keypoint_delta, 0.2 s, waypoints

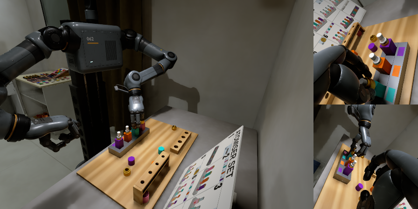R -262 313 393, 23 94 25, 64 -34 69, 9, tips 18 28 107, 25 64 109, 6 44 75, -13 40 67. L -94 391 645, 1 100 1, -27 0 96, 20, tips 17 -28 124, 25 -64 125, 6 -65 124, -13 -42 57. Camera 493, 1 40 91, 100 -4 0

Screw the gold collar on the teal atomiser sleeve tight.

R500500499t500500500i499500500m500500500r500500499 L501501501514500486484500513t501489497i499507498m500504498r500499499
